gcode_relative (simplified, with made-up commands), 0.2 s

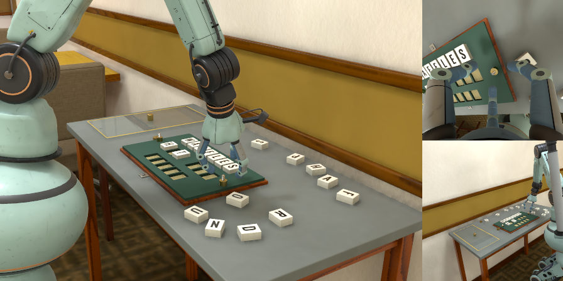R 310 -249 71, 29 12 -95, -88 -35 -31, 61, tips 0 -39 146, 33 19 147, -33 19 147. Base. Camera -435 -941 498, 66 67 -34, 71 -71 0

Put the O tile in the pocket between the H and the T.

G91 G1 X-8.7 Y-33.6 Z-11.8 A0.0 B-0.2 C-8.6 S60.7
